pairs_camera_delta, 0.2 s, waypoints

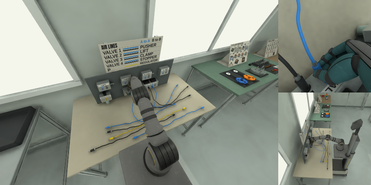R -77 4 936, 26 22 94, -80 60 8, 8, tips 16 30 104, 19 51 105, 7 50 105. Base. Camera 759, 0 -70 -72

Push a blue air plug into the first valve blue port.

position x=+1 y=+1 z=+0 rotation rx=-0.1 ry=+0.9 rz=+0.9 grip=-8 thumb thumb_x=-3 thumb_y=+25 thumb_z=-12 index index_x=-2 index_y=-16 index_z=-7 middle middle_x=-2 middle_y=-14 middle_z=-7 | base forward=+0 left=+0 turn_left=+0.0
